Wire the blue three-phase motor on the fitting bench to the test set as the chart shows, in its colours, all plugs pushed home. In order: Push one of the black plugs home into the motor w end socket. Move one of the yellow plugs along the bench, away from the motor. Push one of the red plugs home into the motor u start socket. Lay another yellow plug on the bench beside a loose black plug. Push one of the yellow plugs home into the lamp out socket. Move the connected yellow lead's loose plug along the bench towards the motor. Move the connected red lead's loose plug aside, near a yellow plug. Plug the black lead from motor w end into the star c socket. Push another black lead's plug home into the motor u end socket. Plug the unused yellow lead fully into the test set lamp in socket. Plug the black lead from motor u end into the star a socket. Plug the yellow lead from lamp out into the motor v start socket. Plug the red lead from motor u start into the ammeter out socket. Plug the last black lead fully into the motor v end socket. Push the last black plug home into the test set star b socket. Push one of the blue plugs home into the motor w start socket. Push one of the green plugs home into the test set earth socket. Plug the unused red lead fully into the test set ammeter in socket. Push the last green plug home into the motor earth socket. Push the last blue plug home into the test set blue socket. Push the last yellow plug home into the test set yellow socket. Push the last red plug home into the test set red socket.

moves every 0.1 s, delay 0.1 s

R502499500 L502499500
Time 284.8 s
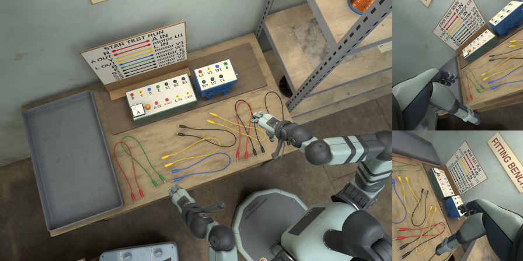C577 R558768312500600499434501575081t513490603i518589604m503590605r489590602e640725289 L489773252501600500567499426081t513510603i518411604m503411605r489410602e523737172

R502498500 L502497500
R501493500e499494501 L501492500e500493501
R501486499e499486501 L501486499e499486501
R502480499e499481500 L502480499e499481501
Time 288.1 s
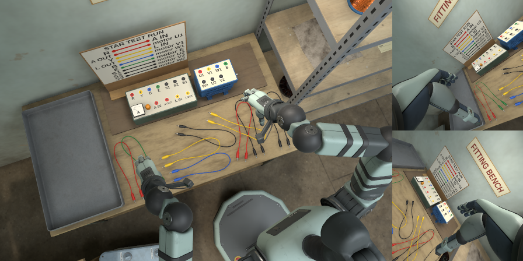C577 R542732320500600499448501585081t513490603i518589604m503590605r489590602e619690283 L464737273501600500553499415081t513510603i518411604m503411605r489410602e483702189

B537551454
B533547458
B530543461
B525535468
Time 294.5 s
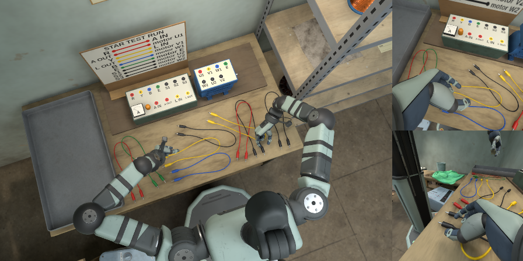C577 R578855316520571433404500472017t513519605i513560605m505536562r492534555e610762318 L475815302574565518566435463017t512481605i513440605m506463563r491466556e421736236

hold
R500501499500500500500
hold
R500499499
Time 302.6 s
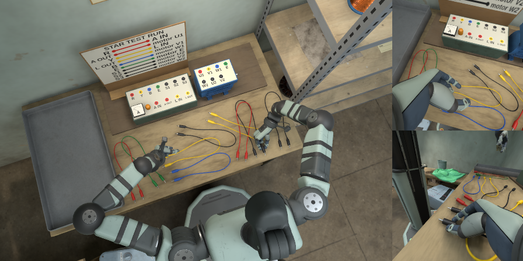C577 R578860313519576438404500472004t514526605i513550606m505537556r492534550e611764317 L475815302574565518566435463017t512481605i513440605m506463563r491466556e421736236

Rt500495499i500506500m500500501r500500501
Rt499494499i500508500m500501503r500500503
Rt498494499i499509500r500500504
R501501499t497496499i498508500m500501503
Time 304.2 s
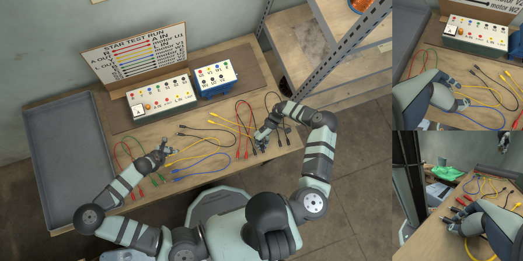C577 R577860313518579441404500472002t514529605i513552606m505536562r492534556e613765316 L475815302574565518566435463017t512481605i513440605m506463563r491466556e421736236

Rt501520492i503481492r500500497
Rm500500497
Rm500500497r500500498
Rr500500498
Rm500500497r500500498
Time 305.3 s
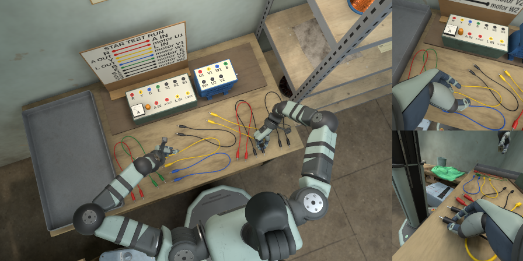C577 R578860313518579441404500472001t514530604i514550605m506537554r492534549e613765316 L475815302574565518566435463017t512481605i513440605m506463563r491466556e421736236

Ri500501500
Rt500500499i500502500
Rt499499500i499503500
Rt499493500i499507500m500500501r500500501
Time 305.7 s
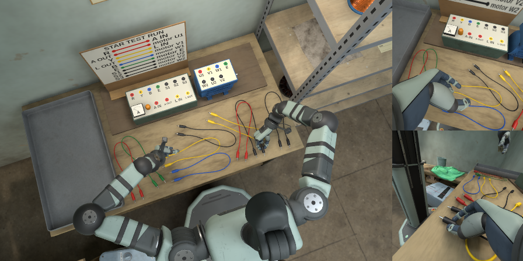C577 R578860313518579441404500472003t515528604i514551605m506537556r492534550e613765316 L475815302574565518566435463017t512481605i513440605m506463563r491466556e421736236

Rt498489500i499512500m500501503r500500503
Rt498487500i499514500r500500504
Rt497489500i499512501m500501503
Rt497492500i499509501m500499504r500500502
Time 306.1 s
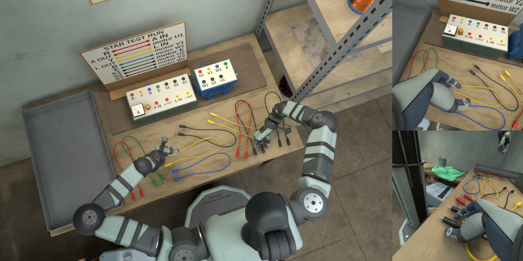C577 R578860313518579441404500472018t514519604i513561605m506538558r492534554e613765316 L475815302574565518566435463017t512481605i513440605m506463563r491466556e421736236

Rt498498500i499503500
Rt499504500i500499500
Rt500512499i501491499m499500500r500500499
Rt501519496i502484497m500500497r500500497
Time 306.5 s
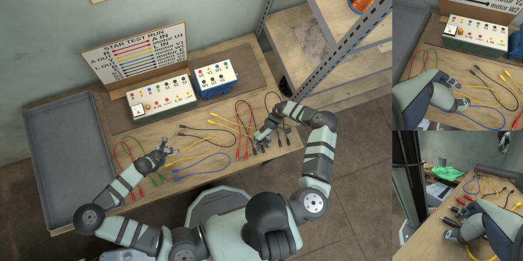C577 R578860313518579441404500472021t514516604i513564605m506537562r492534555e613765316 L475815302574565518566435463017t512481605i513440605m506463563r491466556e421736236

Rt501521495i502481496
Rt498494501i499504501m500499500r500500499
Rt498487503i498510503m500500502r500500503
Rt498485503i498511502
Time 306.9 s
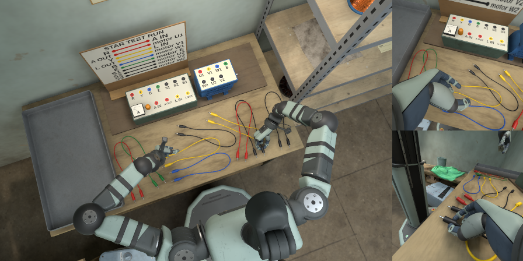C577 R578860313518579441404500472005t514528603i514554604m505536560r492534553e613765316 L475815302574565518566435463017t512481605i513440605m506463563r491466556e421736236

Rt498488501i498509501m500500502
Rt497491501i498508501
R500499501t497493500m500500501
R500496504
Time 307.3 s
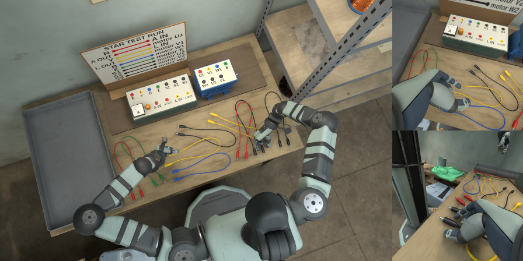C577 R578860313518578441404500472020t513515605i513561606m505536562r492534555e613765316 L475815302574565518566435463017t512481605i513440605m506463563r491466556e421736236

R499492507t498498500i499503500
R497488508t501504500i501497499
R497488507t501506500i501495499
R498490505
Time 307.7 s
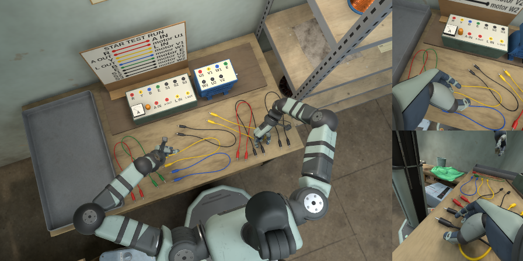C577 R577856316518579441404500472023t512514605i512563606m505536562r492534555e612763317 L475815302574565518566435463017t512481605i513440605m506463563r491466556e421736236

R499494502
R500498500
hold
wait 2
R501493498t500503500i500498500
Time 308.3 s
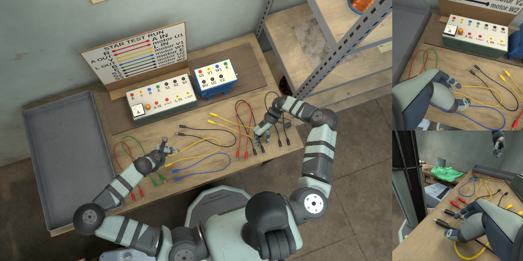C577 R576854318518579441404500472018t512518605i513561605m505536562r492534555e612761317 L475815302574565518566435463017t512481605i513440605m506463563r491466556e421736236

R501487496
R502486492501501501500t501509498i501492499m500500499r500500499
R504489489t500502500i500498500m500501500r500499500
R504500490500501500500t500506499i500496499r500500499
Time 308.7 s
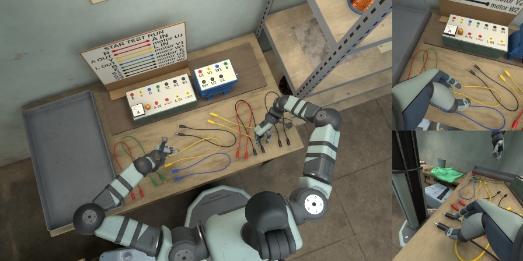C577 R577850316517579441404500472013t513522605i513558605m506536562r492534555e615758316 L475815302574565518566435463017t512481605i513440605m506463563r491466556e421736236

R503511493t500498501i500502501m500500501r500500501
R501516496500501500500t500498500
R500515499500501500500
R500513500
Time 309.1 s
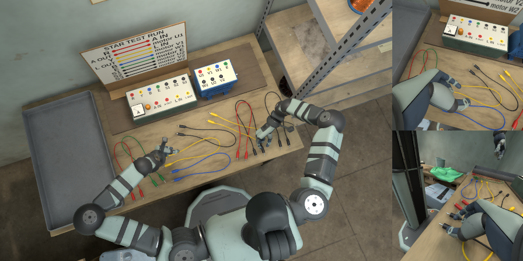C577 R578854313516579441404500474011t513523605i513557606m506537563r492534556e617759316 L475815302574565518566435463017t512481605i513440605m506463563r491466556e421736236

R500510499
R500505499
R500501499
hold
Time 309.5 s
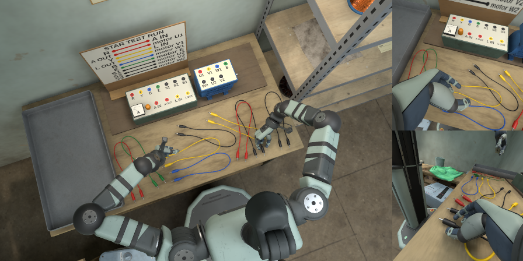C577 R578858314516579440403500474013t512522604i513558606m506536563r492534556e615763316 L475815302574565518566435463017t512481605i513440605m506463563r491466556e421736236

hold
R501500499
R501501499
R500501499
hold
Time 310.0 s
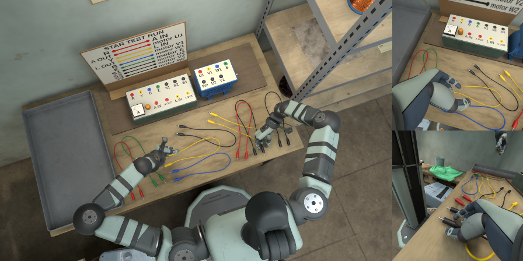C577 R578859313516579441403500474013t512522604i513558606m506536563r492534556e615763316 L475815302574565518566435463017t512481605i513440605m506463563r491466556e421736236

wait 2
R500501499
hold
R500501499
hold
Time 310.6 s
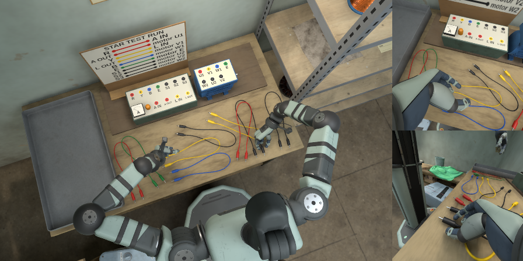C577 R578859313516579441403500474013t512522604i513558606m506536563r492534556e614764316 L475815302574565518566435463017t512481605i513440605m506463563r491466556e421736236

hold
hold
R501500499
R501501499
hold
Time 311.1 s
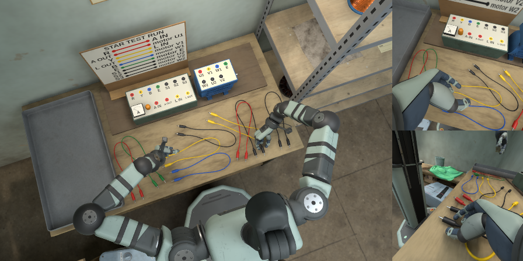C577 R578860313516579441403500474013t512522604i513558606m506536563r492534556e614764316 L475815302574565518566435463017t512481605i513440605m506463563r491466556e421736236

hold
R500501499
R500502499
hold
Ri499500499
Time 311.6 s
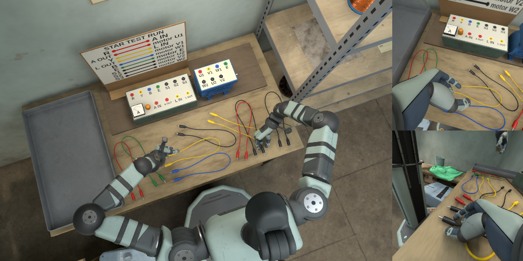C577 R578860314516579441403500474013t513521604i513557606m506536563r492534556e614764316 L475815302574565518566435463017t512481605i513440605m506463563r491466556e421736236

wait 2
R500500498t498500500i499500500
R499500497t499503500i500498500m500500499r500500499
R499500497t500509498i501493498m500500498r500500498
Rt500515496i502488497m500500497r500500497
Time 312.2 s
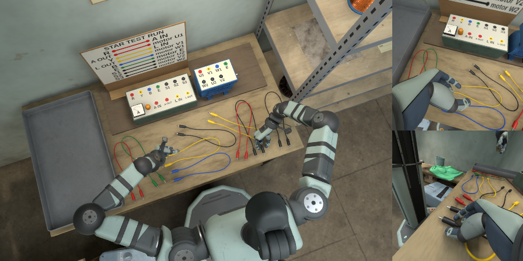C577 R577860313516579441403500474012t514522604i513556605m506536562r492534555e614764316 L475815302574565518566435463017t512481605i513440605m506463563r491466556e421736236

Rt499498500i500503501m500500501r500500501
Ri499507502
Rt499491502i499508502r500500502
hold
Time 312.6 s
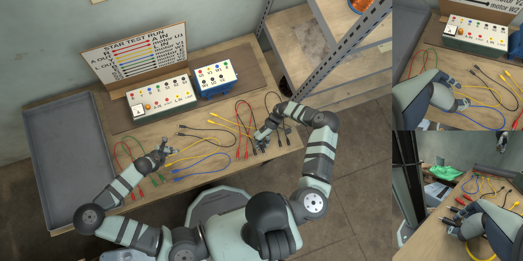C577 R577860313516579441403500474009t513524604i513555605m506536562r492534556e614764316 L475815302574565518566435463017t512481605i513440605m506463563r491466556e421736236

Rt499500501i499499501
R500501499t499506500i500495500
R501502499i500493500
R501503499t499507499i500492499
Rt499505500i500492500
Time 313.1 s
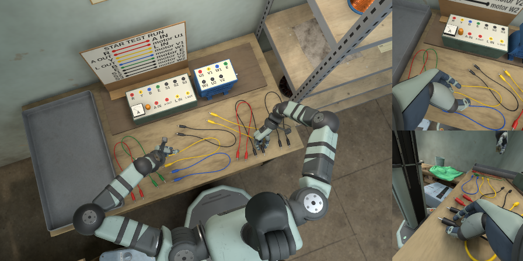C577 R577860313516579441403500474008t513525605i513554606m506536563r492534556e614764316 L475815302574565518566435463017t512481605i513440605m506463563r491466556e421736236

Rt500504500i501491499
Rt500501500i501493499
R503503499t500508497i502489496m500500499r500500499
Rt501515494i503482492m500500497r500500497
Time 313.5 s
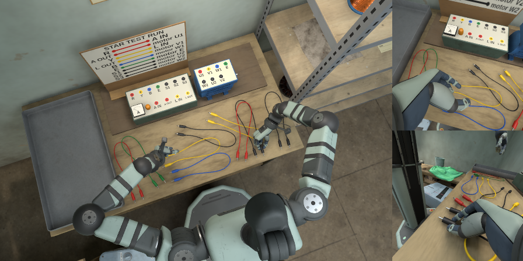C577 R577860313516579440403499474002t513528605i513550607m506536563r492534556e614764316 L475815302574565518566435463017t512481605i513440605m506463563r491466556e421736236

Rt501520492i504478490
Rm500500497
R502501498m500500497r500500498
R502501499r500500498
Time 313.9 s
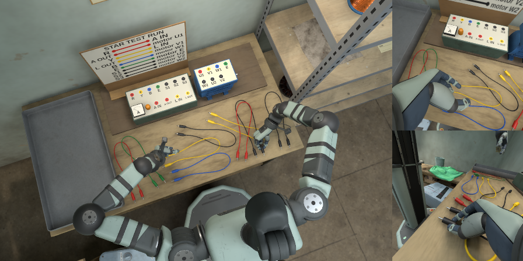C577 R577860313516579441403500474001t513529604i513548606m506537559r492534553e614764316 L475815302574565518566435463017t512481605i513440605m506463563r491466556e421736236

hold
Rm500500497r500500498
hold
hold
R504496500m500500498r500501498
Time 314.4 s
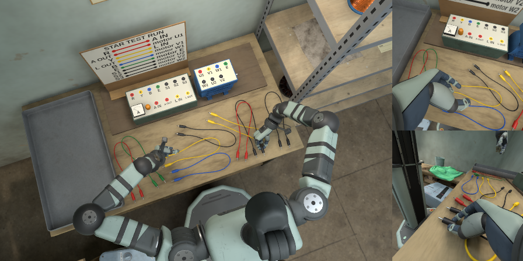C577 R577860313516579441403500474001t513529604i513549606m506537555r492534550e614764316 L475815302574565518566435463017t512481605i513440605m506463563r491466556e421736236

R508490501
R514486503t501517494i503482493m500501498r500501498
R520485505t501511497i502488496
R522484506t501509497i501490496r500501499
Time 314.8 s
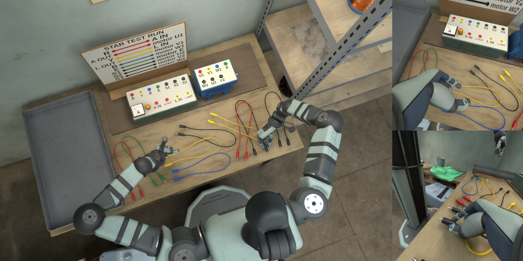C577 R582856314516579441403500474001t512529604i516548606m506537553r492535548e616761316 L475815302574565518566435463017t512481605i513440605m506463563r491466556e421736236

R518482505t503509497
R510478503501500500500r500501499
R500474502503500501500i501490497
R491467506509500503500e515476491
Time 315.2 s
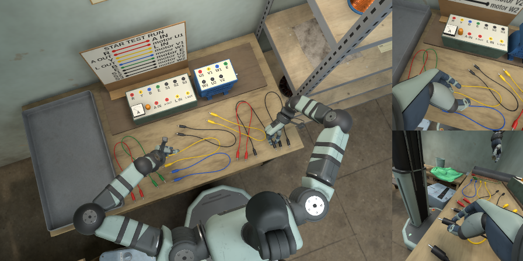C577 R588847317515580442403500474002t513528604i514549606m506538553r492536547e620754314 L475815302574565518566435463017t512481605i513440605m506463563r491466556e421736236

R485461510514499504500e520474487
R480460514516499505500t502511496i502489496e514474488
R476464517517499505500t502513496i502487495e509477490
R472467520517500505500t502510497i502490497
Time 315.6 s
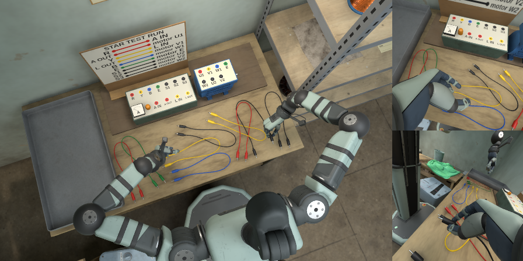C577 R580831323510591460404499473002t513529604i513549606m506538553r492536547e628743309 L475814302574565518566435463017t512481605i513440605m506463563r491466556e421736236

R471471521516500505500
R470473522516499505500
R469476523517499505500
R468478524517500506500
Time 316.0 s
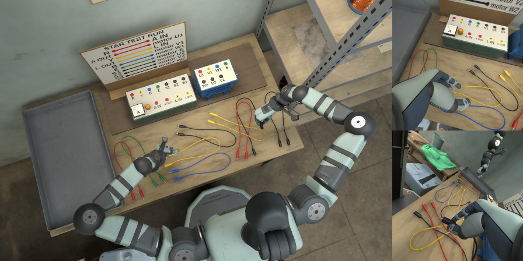C577 R567819334504599484404499472002t514529604i514549606m506538553r492536547e629736306 L475815302574565518566435463017t512481605i513440605m506463563r491466556e421736236

R467479524517500506500
R467481524517499505500t501511497i501488496
R466483525517499505500
R465485526517500506500t501513496i501487495e483500509
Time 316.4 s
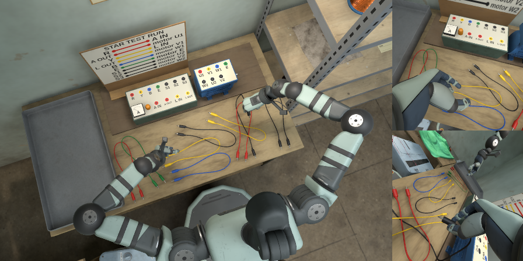C577 R552811346496599510404499471002t514529604i513549606m506538553r492536547e624732308 L475815302574565518566435463017t512481605i513440605m506463563r491466556e421736236

R466487526517500506500t502515495i503485494e483502509
R466489526517500505500t502517494i503483493e480502510
R466490525517499505500t502519492i503482492
R465492527517499505500t502520491i503480491
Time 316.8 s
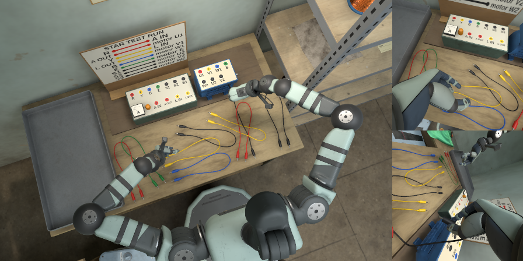C577 R536805359488593534405499470002t514529604i513548606m506538553r492536547e617731311 L475814302574565518566435463017t512481605i513440605m506463563r491466556e421736236

R464494527517499506500t502520492
R464497527517500506500i499479490
R465500527517500505500t506518493
R469505524516500505500
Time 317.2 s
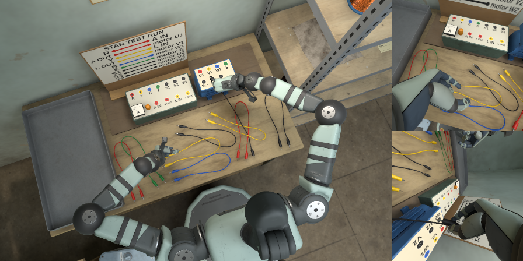C577 R520803373481580556405499469001t511530604i514548606m506538553r492536547e606734316 L475815302574565518566435463017t512481605i513440605m506463563r491466556e421736236

R473509520514499505500i504480491
R482512514511499504500
R490513508507500502500
R497508502t501518493i503483493
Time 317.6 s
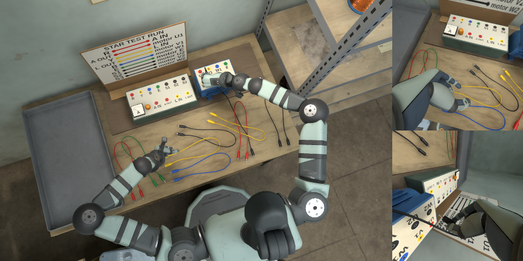C577 R509807381476567570405500468001t516529604i513548606m506538553r492536547e596741319 L475815302574565518566435463017t512481605i513440605m506463563r491466556e421736236

Rt500512496i502489496e500507501
R502499499501500501500t499510497i501491497
hold
hold
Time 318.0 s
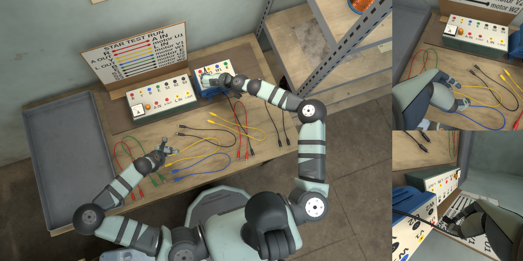C577 R509809382476566571405500468002t515529604i513549606m506538553r492536547e595744320 L475815302574565518566435463017t512481605i513440605m506463563r491466556e421736236

Rt500510497
hold
R500499498
R500500498501500499500
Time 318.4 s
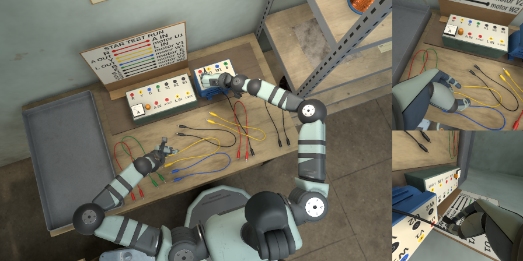C577 R509809382476566571405500468002t515529604i513549606m506538553r492536547e595744320 L475815302574565518566435463017t512481605i513440605m506463563r491466556e421736236

R501504495506500498500
R502509492511500498500
R503511494508500499500
R502510497503500500500
